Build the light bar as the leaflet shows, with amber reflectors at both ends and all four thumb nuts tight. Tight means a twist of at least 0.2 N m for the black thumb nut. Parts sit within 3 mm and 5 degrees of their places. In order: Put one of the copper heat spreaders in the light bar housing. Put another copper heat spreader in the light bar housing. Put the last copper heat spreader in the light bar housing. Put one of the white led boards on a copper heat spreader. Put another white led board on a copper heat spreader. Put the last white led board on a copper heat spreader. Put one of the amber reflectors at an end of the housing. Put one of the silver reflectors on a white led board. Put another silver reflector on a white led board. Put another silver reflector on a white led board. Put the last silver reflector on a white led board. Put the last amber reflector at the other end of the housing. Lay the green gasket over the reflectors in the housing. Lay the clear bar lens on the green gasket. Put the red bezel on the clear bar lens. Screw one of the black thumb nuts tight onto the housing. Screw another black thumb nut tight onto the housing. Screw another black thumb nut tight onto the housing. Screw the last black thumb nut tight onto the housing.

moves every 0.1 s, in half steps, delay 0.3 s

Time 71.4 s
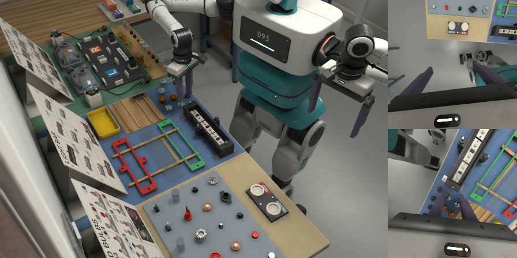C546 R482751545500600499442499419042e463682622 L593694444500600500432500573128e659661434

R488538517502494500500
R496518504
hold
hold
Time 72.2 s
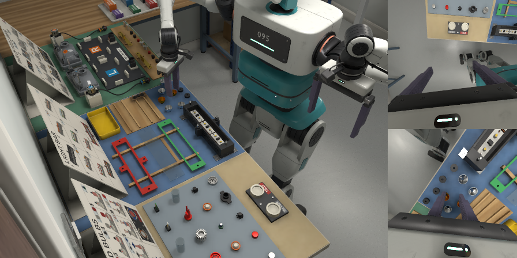C546 R473761559500600500451500413042e471679633 L593694444500600500432500573128e659661435

R500498536500440498500
R501512526500452500500
R501520514500470500500
R500516504500486500500
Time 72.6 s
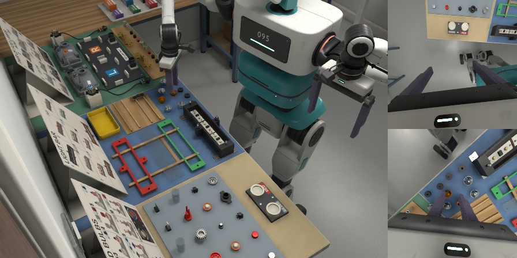C546 R472758564500600500482500402042e476675638 L593694444500600500432500573128e659661435

hold
hold
hold
R498516500
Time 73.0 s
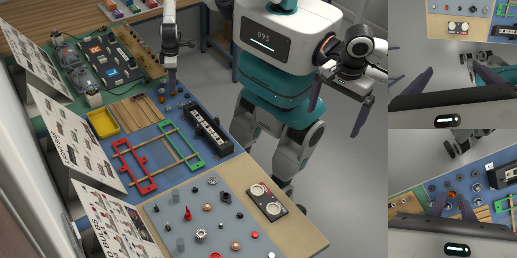C546 R472761567500600500501500400042e477675639 L593694444500600500432500573128e659661435

R496532500
R498530500
R500518500
R500508500
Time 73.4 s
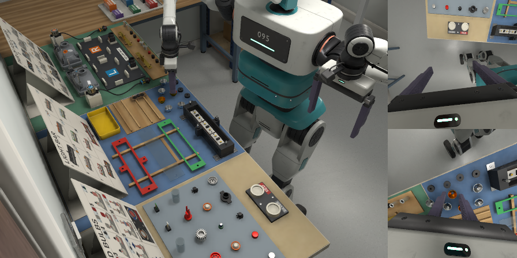C546 R472765567500600500501500400042e476675639 L593694444500600500432500573128e659661435

R500504500500500500484
hold
R500500500
hold
